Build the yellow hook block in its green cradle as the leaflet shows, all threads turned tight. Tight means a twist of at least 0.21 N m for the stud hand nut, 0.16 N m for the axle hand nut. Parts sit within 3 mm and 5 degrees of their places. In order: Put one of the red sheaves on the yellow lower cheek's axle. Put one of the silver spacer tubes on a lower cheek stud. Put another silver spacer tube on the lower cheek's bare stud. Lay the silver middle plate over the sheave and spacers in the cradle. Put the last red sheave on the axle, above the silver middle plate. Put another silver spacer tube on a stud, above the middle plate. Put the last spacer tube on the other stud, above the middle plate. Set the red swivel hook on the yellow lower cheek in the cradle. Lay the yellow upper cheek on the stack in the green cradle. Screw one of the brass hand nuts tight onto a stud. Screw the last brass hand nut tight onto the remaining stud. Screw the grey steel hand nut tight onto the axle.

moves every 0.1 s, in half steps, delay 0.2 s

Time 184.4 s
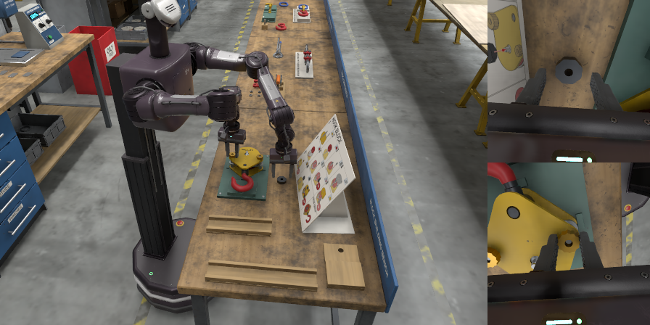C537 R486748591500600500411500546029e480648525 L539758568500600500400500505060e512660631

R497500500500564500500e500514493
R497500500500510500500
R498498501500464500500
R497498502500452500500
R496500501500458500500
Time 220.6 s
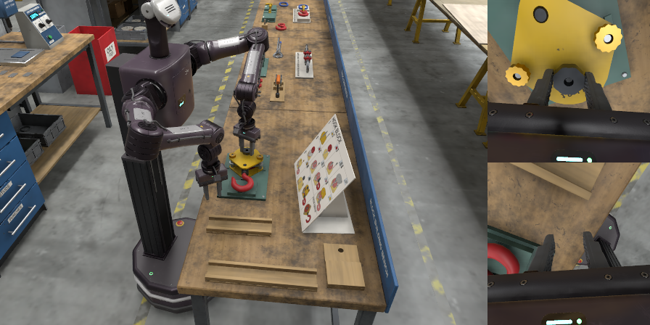C537 R469749527500600500408500460039e428648474 L502747597500600500432500573041e514643661

L496500501500614500500
L496500501500612500500
L496500501500612500500e495476486
L496500501500612500500
L497500502500612500500e492470486
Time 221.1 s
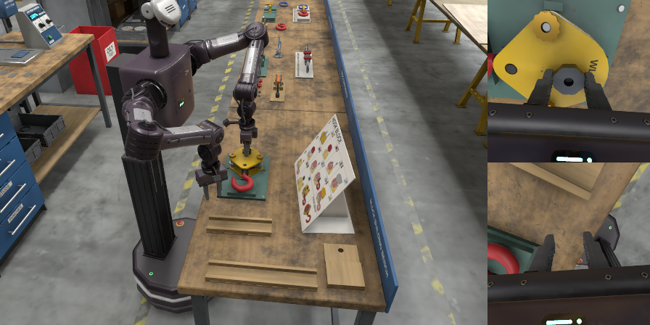C537 R469749527500600500408500460039e428648474 L502747597500600500541500591041e512636658

L497500502500614500500
L497500502500614500500
L497500502500612500500e496488491
L497500502500612500500e498496494
L497498502500612500500
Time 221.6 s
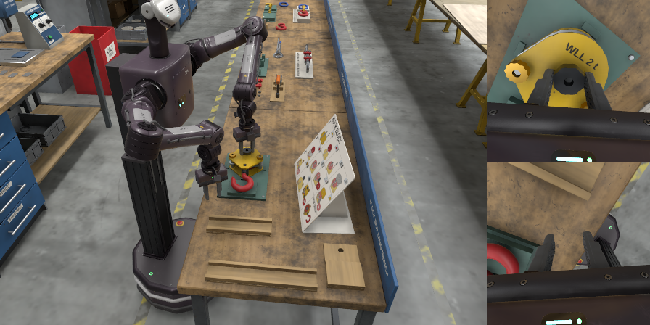C537 R469749526500600500408500460039e428648474 L502747597500600500598500518041e510630654

L497498502500614500500e502500499
L497498502500614500500
L497498502500612500500e502504499
L497498502500608500510
L498498501498592501509
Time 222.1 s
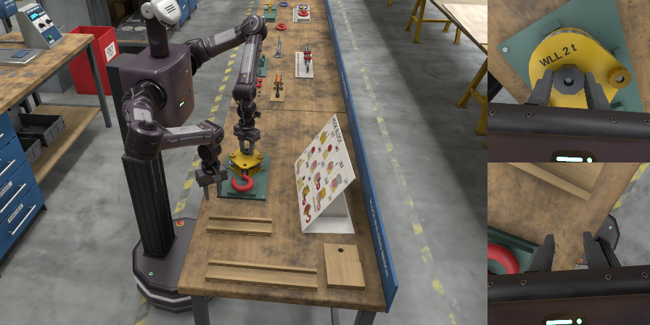C537 R469749527500600500408500460039e428648474 L502748597500600500563500422041e510629653

L498498501500564500500
L498498501500510500500
L498498501500460500500
L500498503500420500500
L500500503500396500500
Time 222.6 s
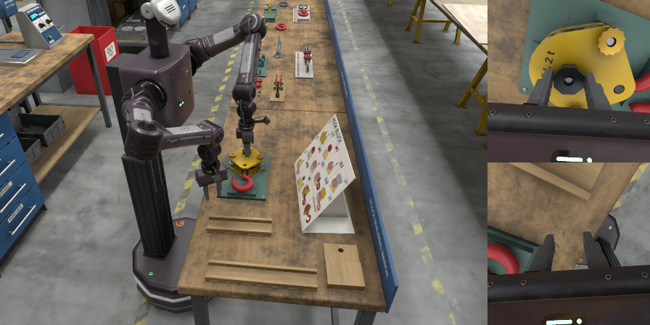C537 R469749526500600500408500460039e428648474 L502747597500600500518500402050e509628652

L500500503500388500500
L500500503499388498500
L498498501499388498500e508524514
L497498502500388500500
L498498501500386500500
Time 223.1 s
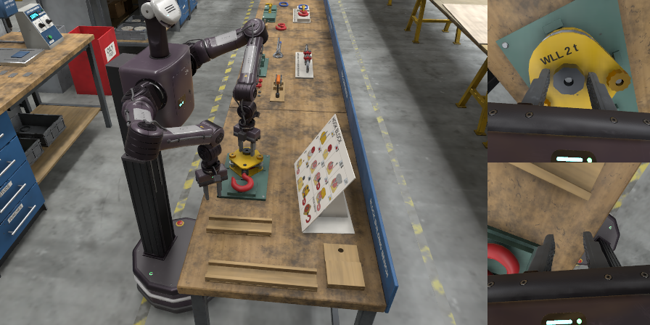C537 R469749527500600500408500460039e428648474 L502748597500600500592500461050e512636658

L500500503500388500500e506524511
L500500503500388500500
L498500501500388500500
L497500502500388500500e506526511
L498498504500388500500
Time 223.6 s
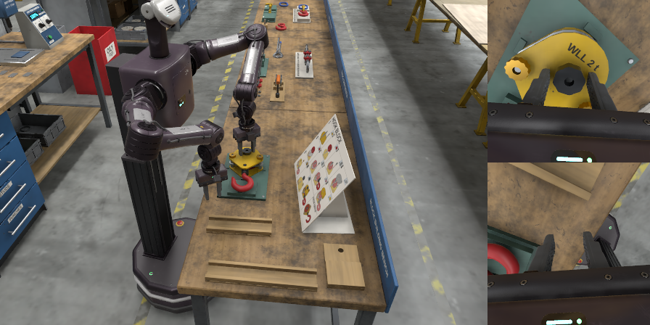C537 R469749527500600500408500460039e428648474 L502747597500600500571500570050e513643661

L500498503500386500500e503522508
L498500501500386500500
L498500501500388500500e503520508
L498500501500388500500
L498498501500388500500
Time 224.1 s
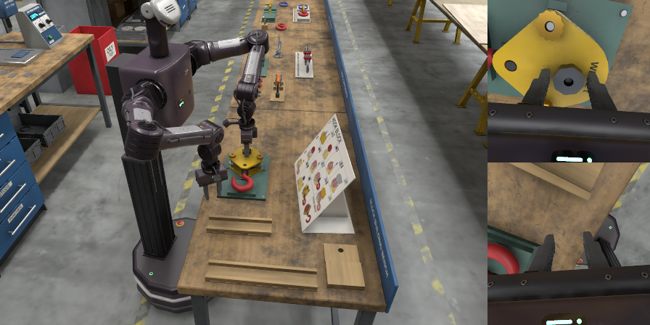C537 R469749527500600500408500460039e428648474 L502748597500600500472500596050e514649664

L498498504500388500500e500502500
L500500503500388500500e499490496
L498500501500388500500
L497498502500386500500e500500497
L498498501498386501500e499492496
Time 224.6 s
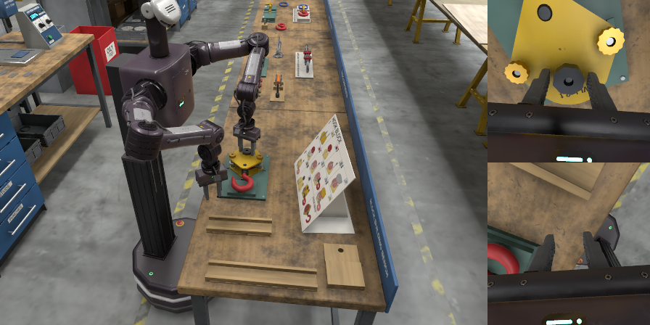C537 R469749527500600500408500460039e428648474 L502748597500600500405500532050e514651664

L498500501498388501500
L498500504500392500483
L500498503500408500500e500514500
L498498501500432500500
L498500501500464500500
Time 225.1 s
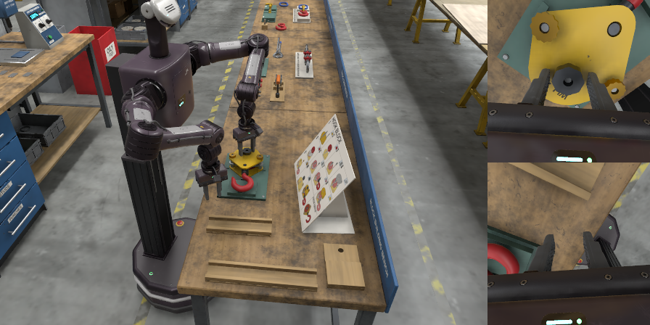C537 R469749527500600500408500460039e428648474 L502748597500600500424500434050e515653665

L497502502500488500500
hold
hold
hold
hold
L497502502500528500500
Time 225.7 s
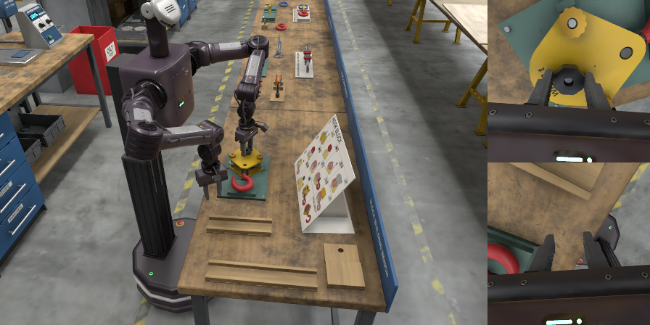C537 R469749527500600500408500460039e428648474 L502748597500600500442500418041e515654665

L497502502500556500500
L497502502500584500500e500486497
L497502502500604500500
L497502502500614500500e498476491
L497502502500614500500
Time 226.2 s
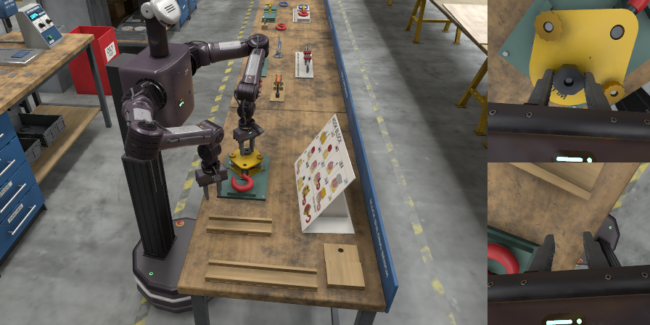C537 R469749527500600500408500460039e428648474 L502748597500600500407500463041e514651664

L497502502500614500500
L497502502500614500500
L497500502500614500500e498476487
L497500502500614500500
L497500502500614500500
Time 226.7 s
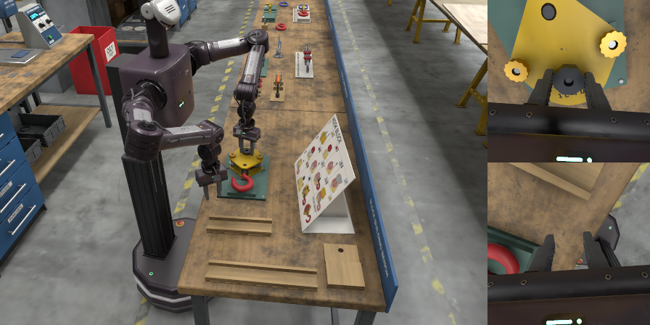C537 R469749527500600500408500460039e428648474 L502748597500600500423500564041e514645662

L498500501499614498500e495476486
L498500501499614498500
L498500501499612498500
L498500501500612500500e494474485
L497500502500614500500
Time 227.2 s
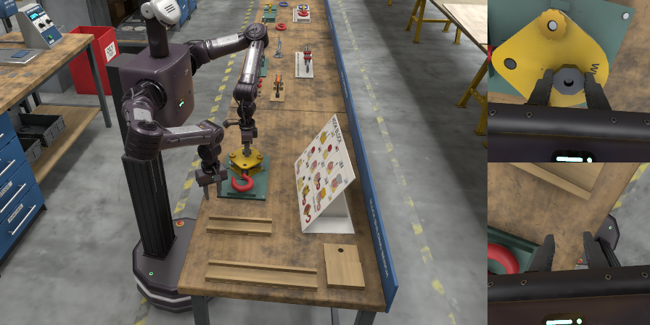C537 R469749527500600500408500460039e428648474 L502748597500600500520500598041e513638659

L497500502499614498500
L497500502500608500500e492476483
L497500502500580500500
L497500502500552500500
L497500502500540500500
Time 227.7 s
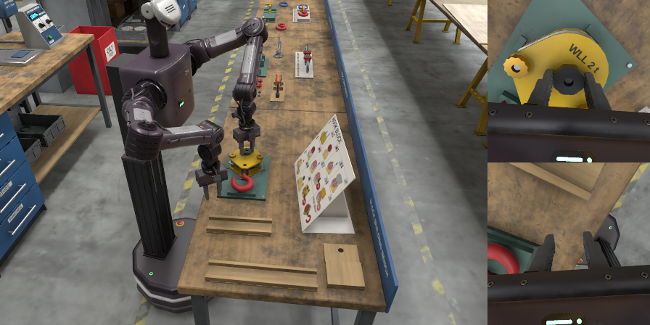C537 R469749527500600500408500460039e428648474 L502748597500600500592500538041e511632655

L497500502500538500500
L497500502500536500500
L497500502500542500500
L497500502500568500500e502502499
L497500502500592500500
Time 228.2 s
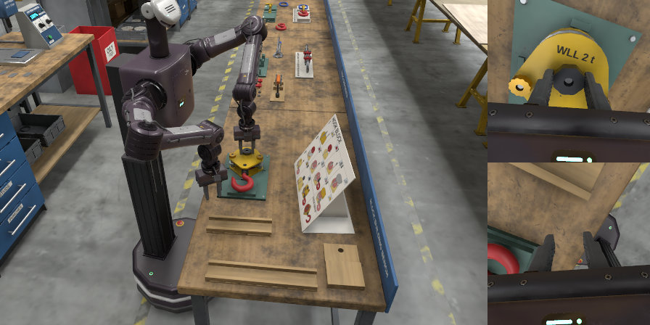C537 R469749527500600500408500460039e428648474 L502748597500600500600500501041e510629654

L497500502500578500500e502506499
L497500502500552500500e505514506
L497500502500540500500
L497500502500538500500
L497498502500536500500
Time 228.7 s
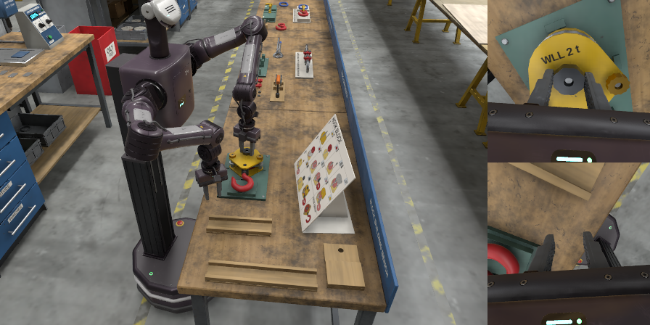C537 R469749527500600500408500460039e428648474 L502748597500600500579500439041e510630654

L497498502500542500500
L497498502500570500500e503506500
L497498502500594500510
L497498502500588500509
L497498502500562500500
